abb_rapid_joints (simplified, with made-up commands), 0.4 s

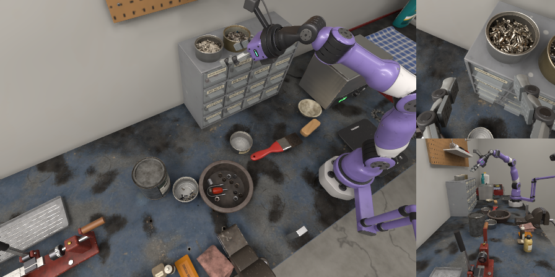R joints 2 13 65 23 50 170, 462 -86 372, 73 -27 -63, -31 -95 6, 60. Camera 404 399 748, 11 -50 -86, -97 -26 2
MoveAbsJ [1.5,13.1,64.5,23.5,50.4,169.5], v10, fine, tool0;
g_MoveTo 60.1;

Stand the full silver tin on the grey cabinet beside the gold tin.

MoveAbsJ [0.9,10.5,66.4,24.3,52.8,169.0], v50, fine, tool0;
g_MoveTo 60.0;
